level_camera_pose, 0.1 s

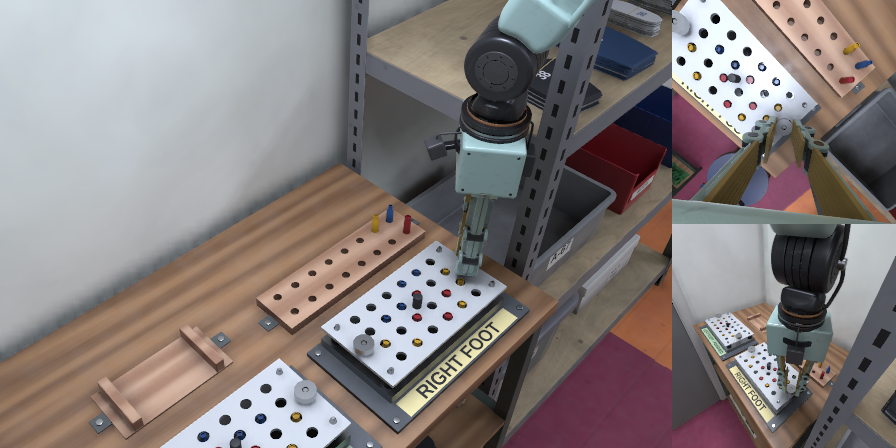R 214 756 760, 0 100 0, 14 0 99, 28. Base. Camera 1688, 1 68 74, 100 -1 0
R554689440500600500514500599028 B500500500

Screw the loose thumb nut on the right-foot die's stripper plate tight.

R554688440500600500514500599041
